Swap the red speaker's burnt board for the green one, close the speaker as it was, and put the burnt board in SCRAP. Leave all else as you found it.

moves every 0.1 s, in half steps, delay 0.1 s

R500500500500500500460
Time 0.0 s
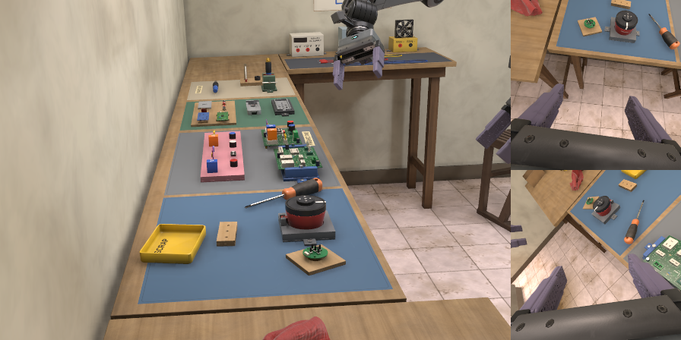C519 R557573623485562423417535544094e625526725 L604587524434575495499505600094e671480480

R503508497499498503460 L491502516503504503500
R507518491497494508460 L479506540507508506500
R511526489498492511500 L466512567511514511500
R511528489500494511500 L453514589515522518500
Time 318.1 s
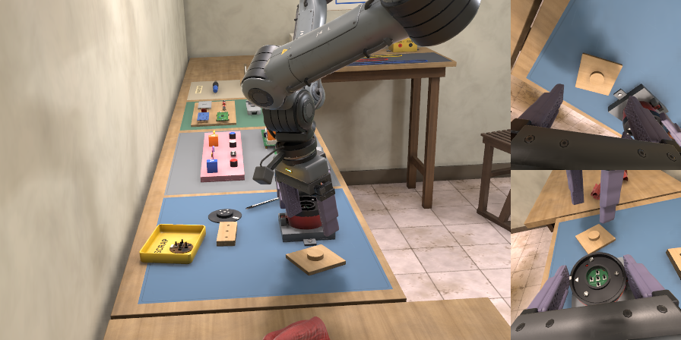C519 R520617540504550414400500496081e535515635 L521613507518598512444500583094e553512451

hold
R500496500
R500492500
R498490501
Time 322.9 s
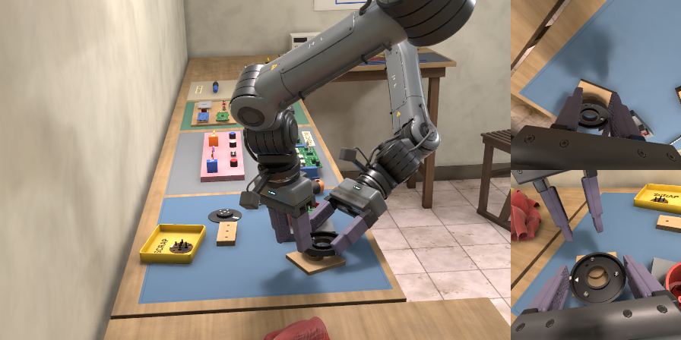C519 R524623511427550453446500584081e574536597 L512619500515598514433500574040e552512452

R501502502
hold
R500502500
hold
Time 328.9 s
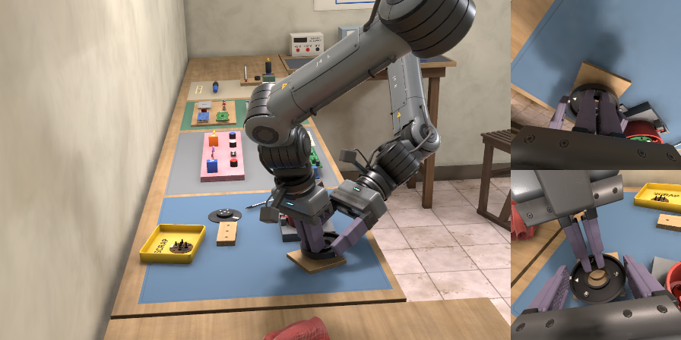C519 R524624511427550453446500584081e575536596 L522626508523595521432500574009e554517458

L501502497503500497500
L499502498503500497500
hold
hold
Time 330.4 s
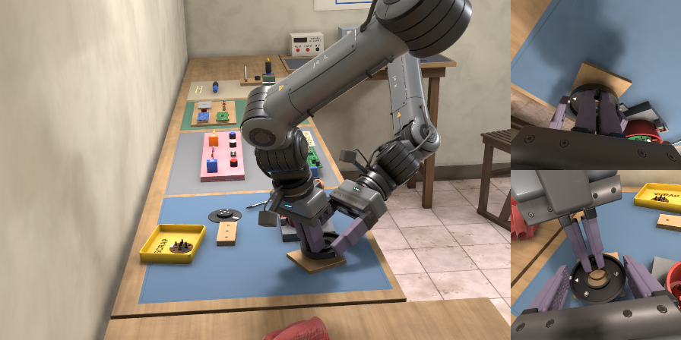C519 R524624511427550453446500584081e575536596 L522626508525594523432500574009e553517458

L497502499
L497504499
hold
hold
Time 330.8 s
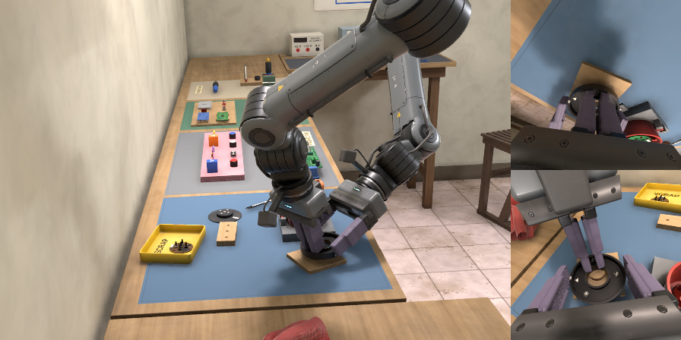C519 R524624511427550453446500584081e575536596 L522626508526594523432500574009e553517459

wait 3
L499502498500500500503
L499502498500500500503
L499504498500500500503
L499504498500500500503
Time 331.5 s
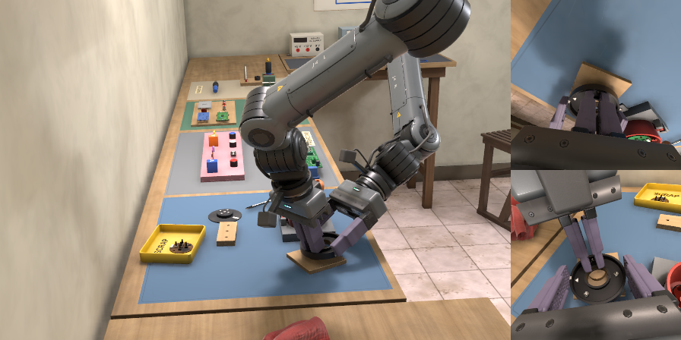C519 R524624511427550453446500584081e575536596 L522626508526594523432500574010e553517459

L499502498498500501497
L499502498
hold
hold
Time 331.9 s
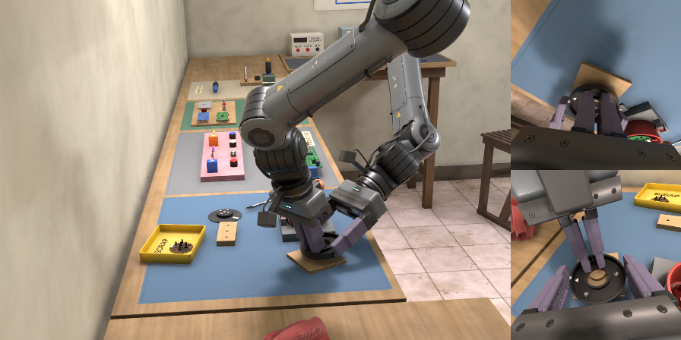C519 R524624511427550453446500584081e575536596 L522626508526594523433500574007e553517459

L499502498500500500497
hold
R503500501500500500504 L498502501
hold
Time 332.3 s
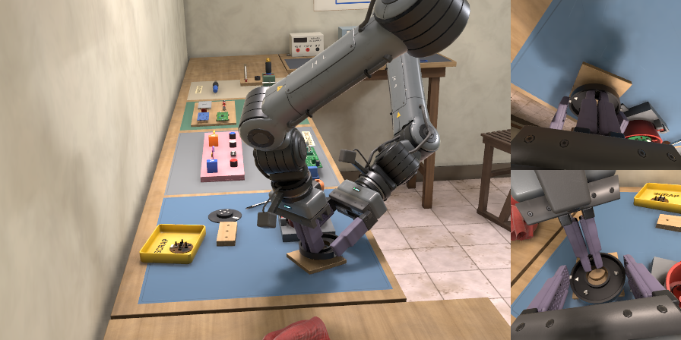C519 R524624511427550453446500584081e575536596 L522626508526594523433501574006e553517459

hold
L500504496498500501508
R499496498500500500505 L504504500500500500500
hold
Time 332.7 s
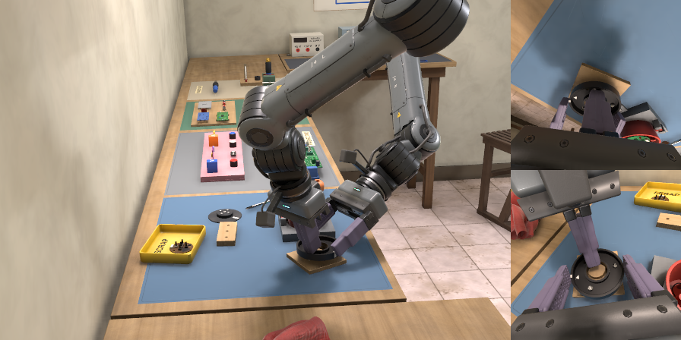C519 R524624511428551453446500584080e574536597 L521626508526594523432500574000e553517459

hold
hold
R500500500500500500500 L500500500
hold
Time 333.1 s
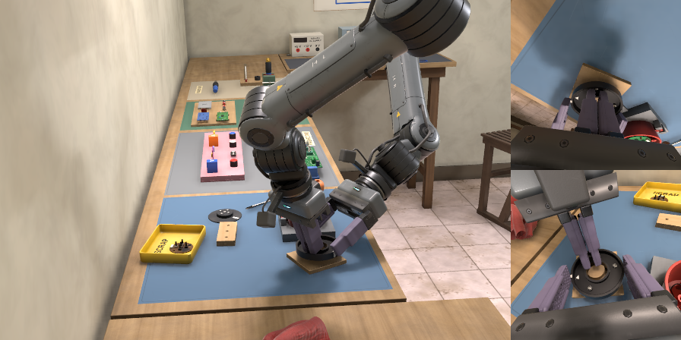C519 R524624511428551454446500584080e574536597 L521626507526594523432500574006e553517459

hold
hold
hold
L501502502
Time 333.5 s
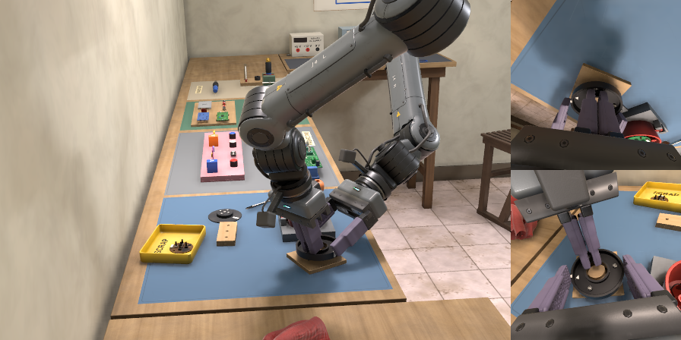C519 R524624511428551454446500584080e574536597 L521626507526594523432500574006e553517459

hold
L500504500
hold
hold
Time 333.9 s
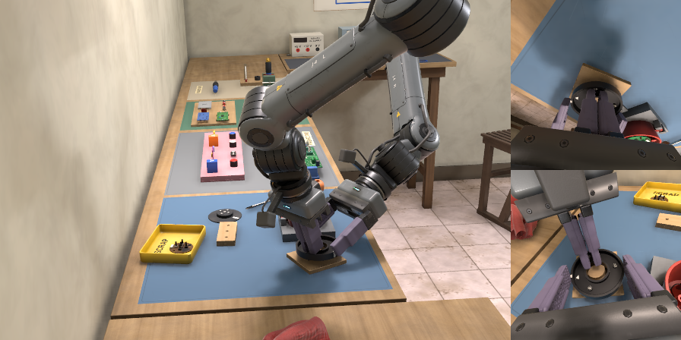C519 R524624511428551454446500584080e574536597 L521626507526594523433500574006e552517459

R500500500500500500510
R500500500500500500509
hold
hold
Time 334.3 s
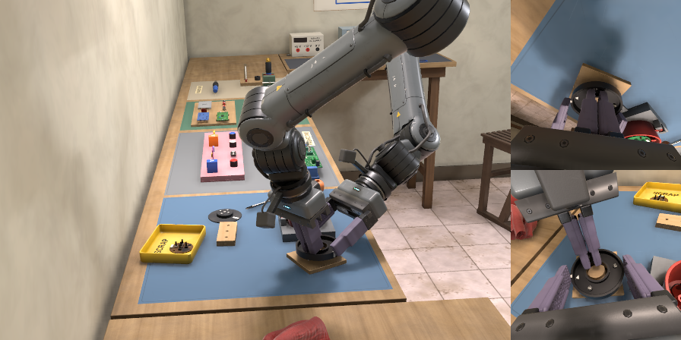C519 R524624511427551454446500584080e574536597 L521626507526594523433500574006e552517459

hold
hold
hold
hold
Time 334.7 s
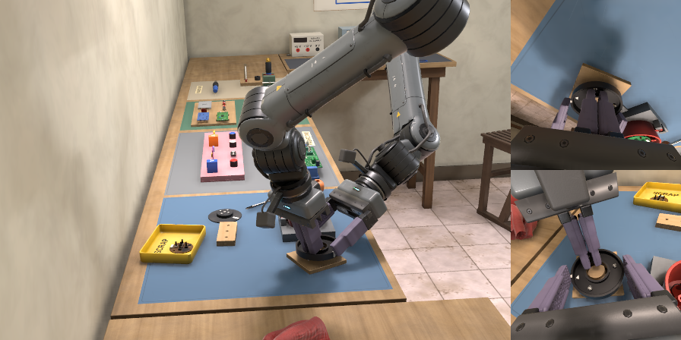C519 R524624511427551454446500584085e574536597 L521626508526594523433500574006e552517459

hold
hold
R497502499500498500500
R494504496500496500500
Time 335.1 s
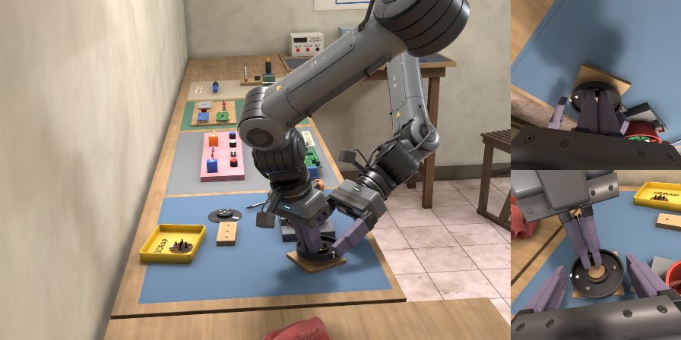C519 R524624511428551453446500584089e574536597 L521626508526594523432500574006e552517459

R489504494498494501500
R489504494498492501500
R491502495
hold
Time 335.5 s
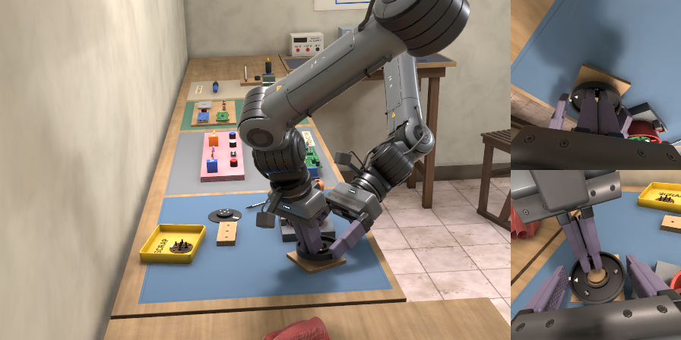C519 R521625510430550450442500582089e573536596 L521626508526594523433500574006e552517459

R499500498500498500500
hold
hold
hold
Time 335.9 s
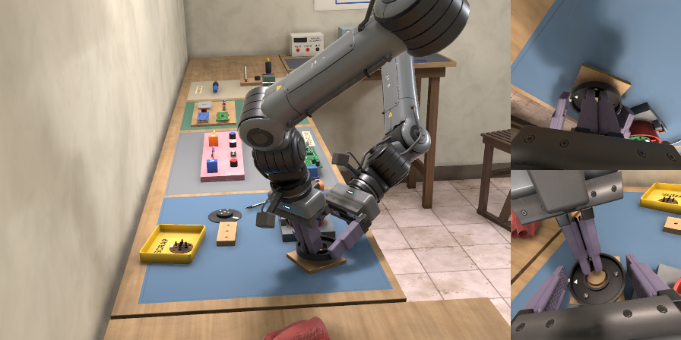C519 R521625509430550449441500581089e572536596 L521626508526594523433500574006e552517459

hold
hold
hold
hold
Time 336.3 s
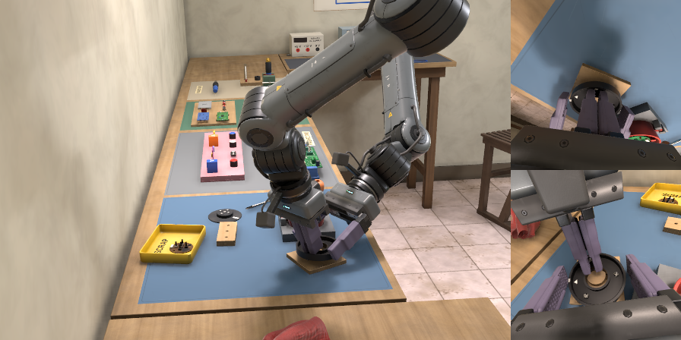C519 R521625509430550449441500581089e572536596 L521626508526594523433500574006e552517459

hold
hold
hold
hold
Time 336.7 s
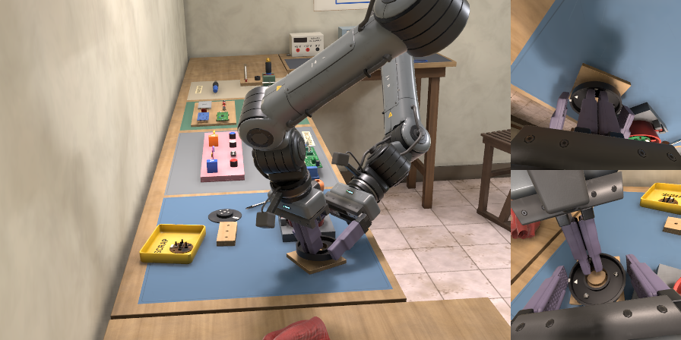C519 R521625509430550449441500581089e572536596 L521626508526594523433500574006e552517459

hold
hold
hold
hold
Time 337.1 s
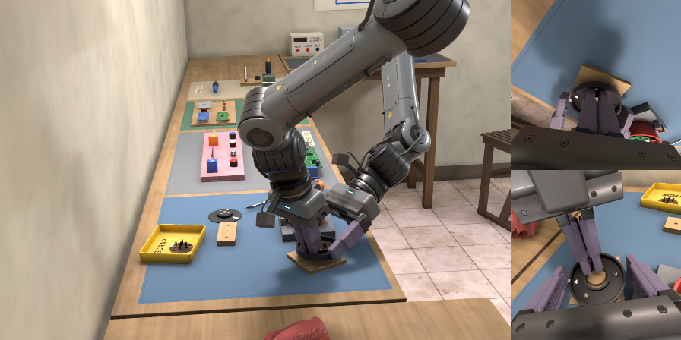C519 R521625509430550449441500581089e572536596 L521626508526594523433500574006e552517459

hold
hold
hold
hold
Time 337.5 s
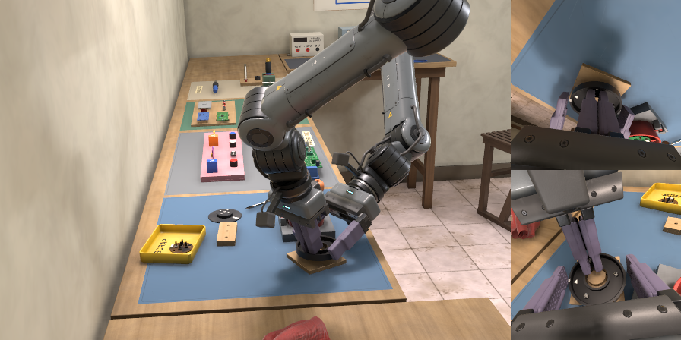C519 R521625509430550449441500581089e572536596 L521626508526594523433500574006e552517459

hold
hold
hold
hold
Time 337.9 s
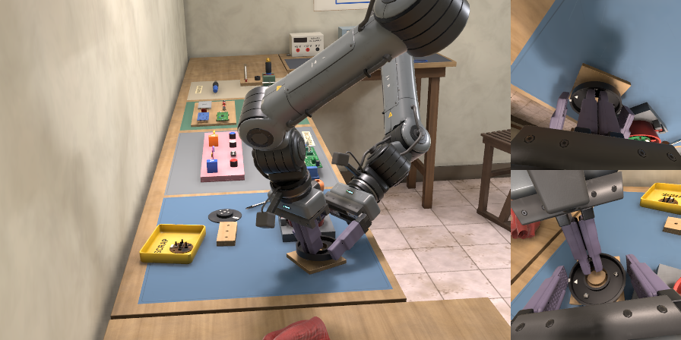C519 R521625509430550449441500581089e572536596 L521626508526594523433500574006e552517459

hold
hold
hold
hold
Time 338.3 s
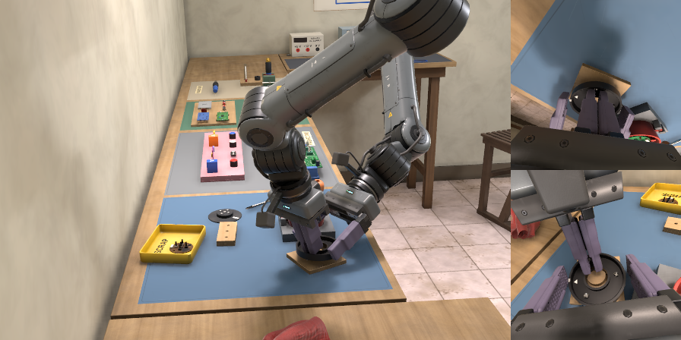C519 R521625509430550449441500581089e572536596 L521626508526594523433500574006e552517459

hold
hold
hold
hold
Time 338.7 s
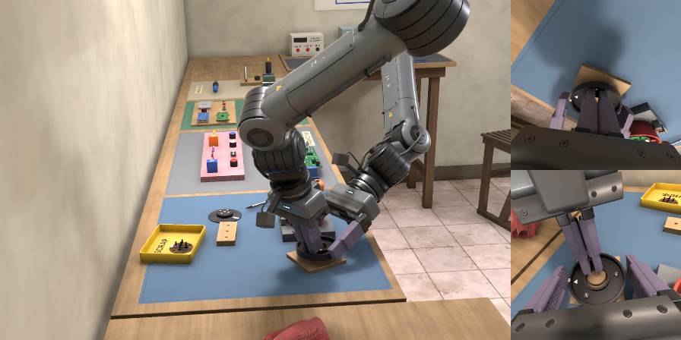C519 R521625509430550449441500581089e572536596 L521626508526594523433500574006e552517459

hold
hold
hold
hold
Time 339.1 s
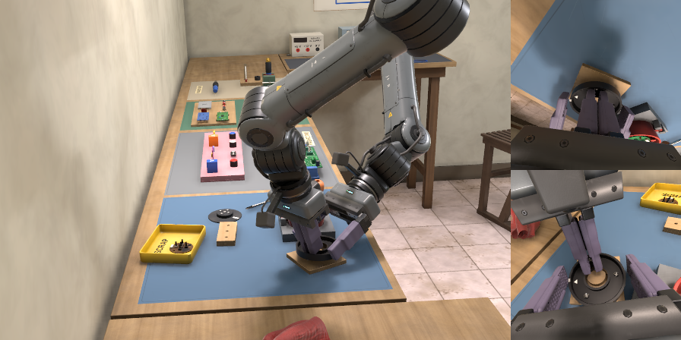C519 R521625509430550449441500581089e572536596 L521626508526594523433500574006e552517459

hold
hold
hold
hold
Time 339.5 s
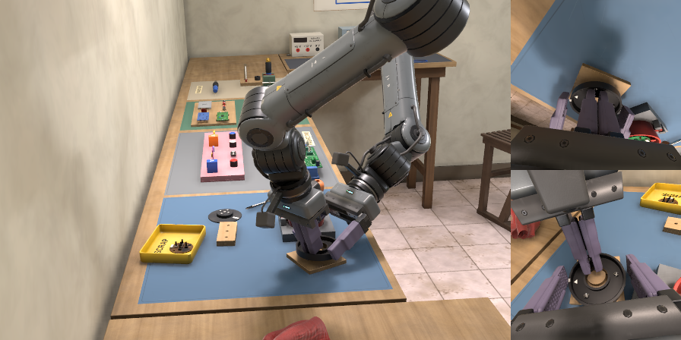C519 R521625509430550449441500581089e572536596 L521626508526594523433500574006e552517459

hold
hold
hold
hold
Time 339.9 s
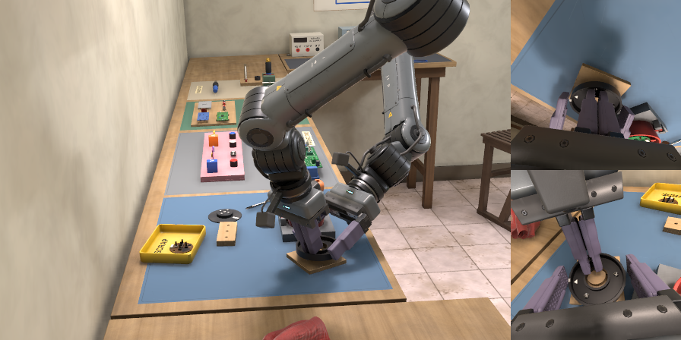C519 R521625509430550449441500581089e572536596 L521626508526594523433500574006e552517459

hold
hold
R502500499500500500484
hold
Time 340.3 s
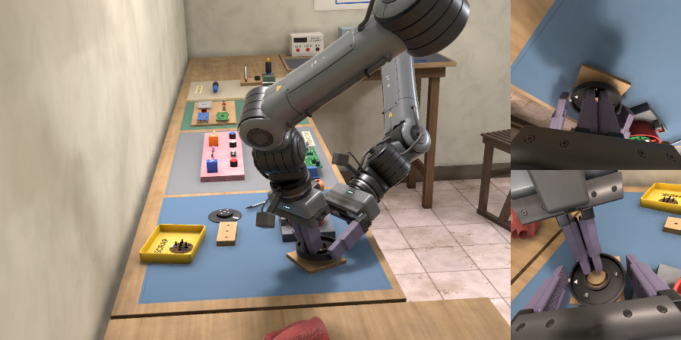C519 R521625509430550449441500581089e572536596 L521626508526594523433500574006e552517459

hold
R500500500
hold
hold
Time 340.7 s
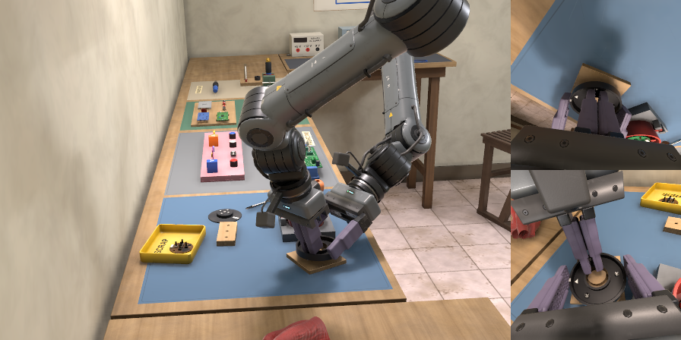C519 R521625509430550449441500581081e572536596 L521626508526594523432500574006e552517459

hold
hold
hold
hold
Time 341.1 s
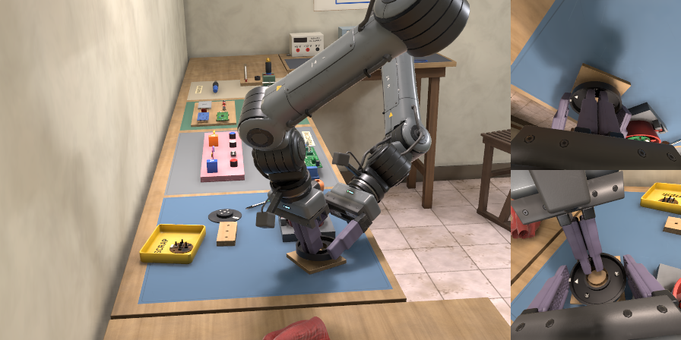C519 R521625509430550449441500581081e572536596 L521626508526594523432500574006e552517459

hold
hold
hold
L502492499498498501510
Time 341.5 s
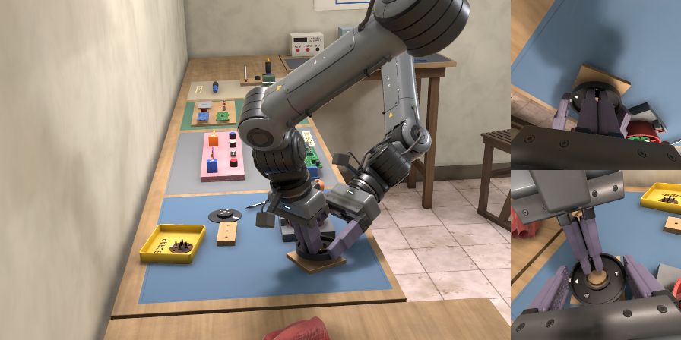C519 R521625509430550449441500581081e572536596 L521626508526594523432500574006e552517459

L502484499495496504500
L499480498491488510500
L497480497488480513500
L499486498490484508500
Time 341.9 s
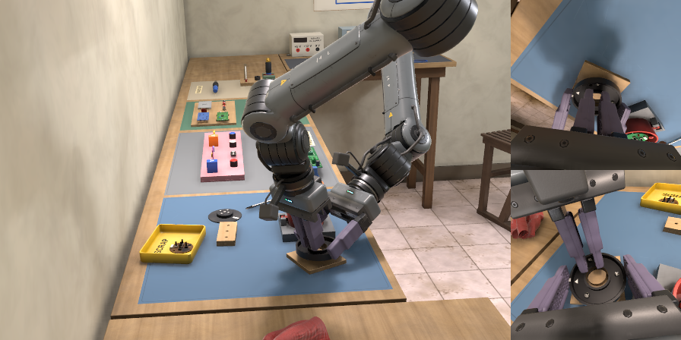C519 R521625509430550449441500581081e572536596 L521622507519596520428500569016e556516453

L500496500
hold
hold
hold
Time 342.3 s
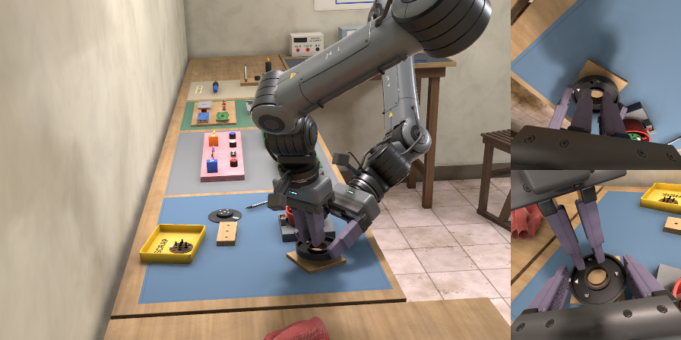C519 R521625509430550449441500581081e572536596 L521621507516597518424501565016e557516452

hold
L492478490501502502500
L483454479500504504500
L477450464498516516500
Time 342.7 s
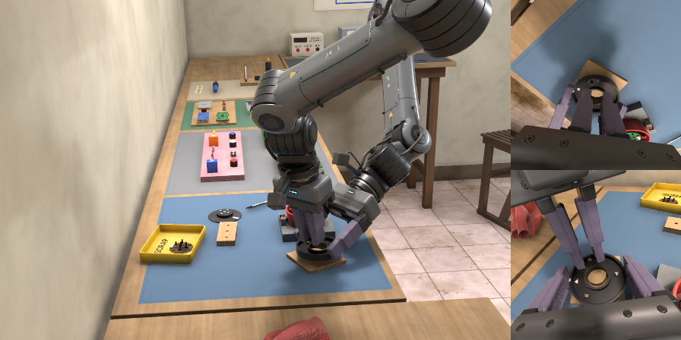C519 R521625509430550449441500581081e572536596 L519616505515597518425499567016e557514449

L480458459498528529500
R502494499 L486474458497534536500
R502484499 L489486461496538538500
R498474501 L489492466496540540500
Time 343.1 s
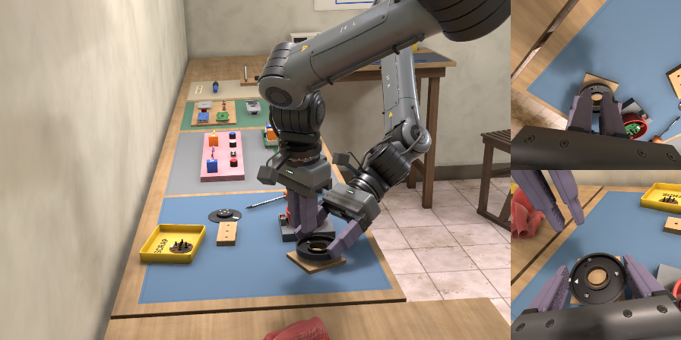C519 R522624509430550449441500581081e571536598 L516610497497599514442487581016e564507436

R496468501500498500500 L489492466496540540500
R489466498500488500500 L488490464496538540500
R476466499500476500500 L489490466496538540500
R468476500500468500500 L487490466496540540500
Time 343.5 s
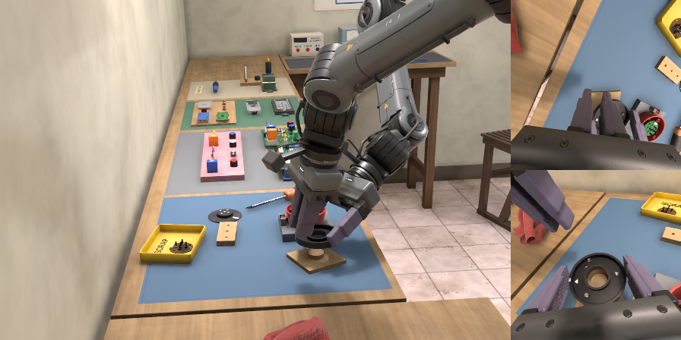C519 R519616509435550443434500575081e563535608 L513608488469594515478477595016e574501426

R465490499498464501500 L488490468496540540500
R464498497498462501500 L491490467497538542500
R465500499500462500500 L491488467497538542500
R463500499500462500500 L489488468496540540500
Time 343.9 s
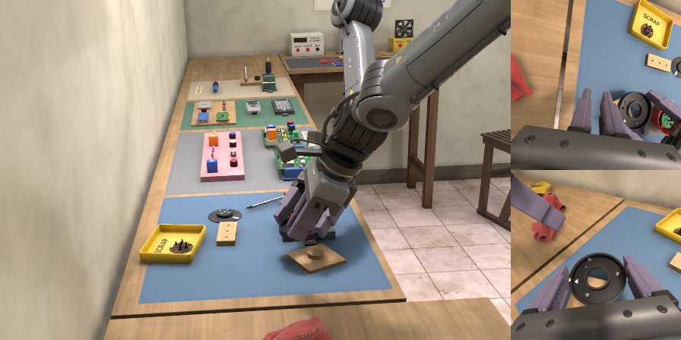C519 R512615508450550429418500557081e550529614 L512606482451584523510479597016e582496420

R464500501500462500500 L490486469496540540500
R466500500500462500500 L492486469496540540500
R468500500502462499500 L495488470498538539500
R468500500502464499500 L496488474499534535500
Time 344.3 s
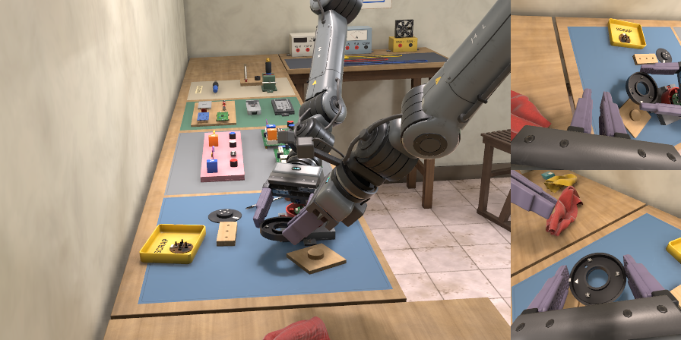C519 R504615508475550417404500528081e540523612 L510602475436565540547492588016e586494418

R470498501500468500500 L496490480496528529500
R485498500500482500500 L497494488498516518500
R496500500500494500500
hold
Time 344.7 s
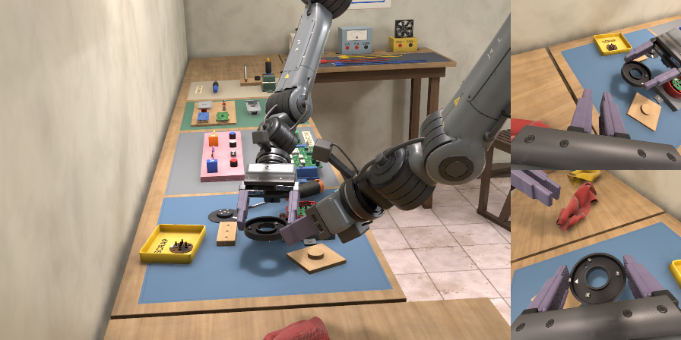C519 R500614508488550414401500514081e537520607 L509601471433557548559500581016e587495418

hold
hold
hold
R501500502
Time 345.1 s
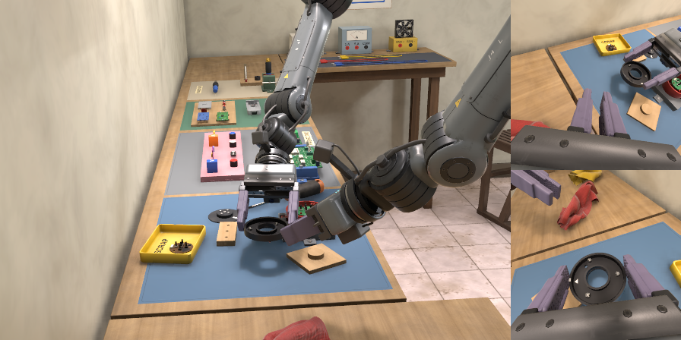C519 R500615508488550414401500513081e537520607 L509601472433557548559500581016e587495418

R501500504 L501500504 B501501500
R502500506 L502500506 B501502500
R502498506 L501500508 B501504500
R504500509 L504500509 B502505500
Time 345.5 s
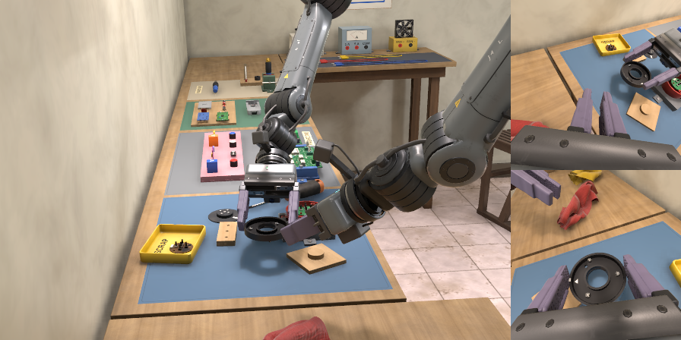C519 R500615508488550414401500513081e537520608 L509601472433557548558500581016e587495417

R504500511 L504500511 B503506500
R503500514 L505500513 B504507500
R507500517 L507500517 B504508500
R507500519 L507500519 B504509500
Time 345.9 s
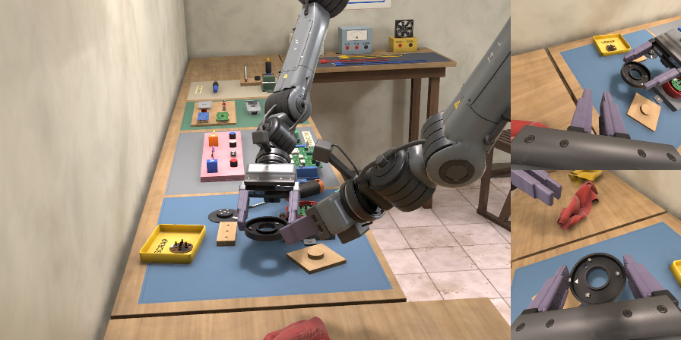C519 R500615509488550414401500513081e535520608 L509601472433557548558500581016e586496415

R508498520 L508500520 B504509500
R509500522 L509500522 B505510500
R509500524 L510500526 B506512500
R509500524 L510500526 B506513500
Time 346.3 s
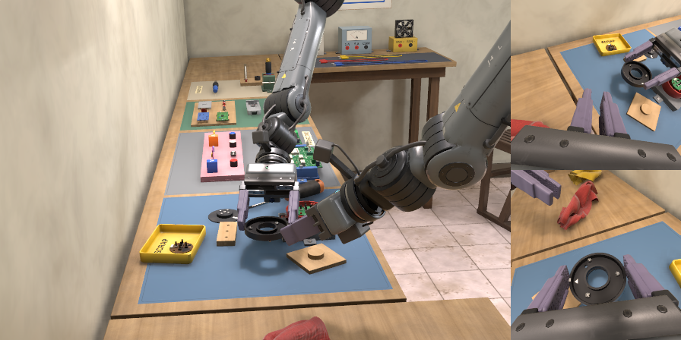C519 R500615509488550414401500514081e533519609 L509601472433557548558500581016e584497411

R509498524 L509500524 B506513500
R512500530 L511502528 B506513500
R512500530 L512500530 B507514500
R514500529 L514500529 B507514500
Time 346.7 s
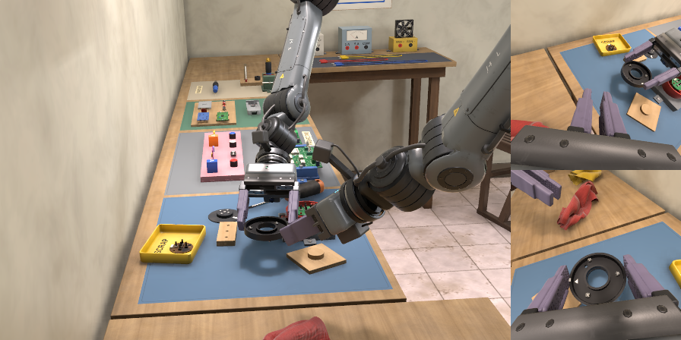C519 R500615509488550414401500514081e530518609 L509601472433557548558500581016e582499405

R512500530 L511500528 B507515500
R512500532 L513500534 B507515500
R512500532 L512500532 B507515500
R512500530 L512500530e494508507 B507515500
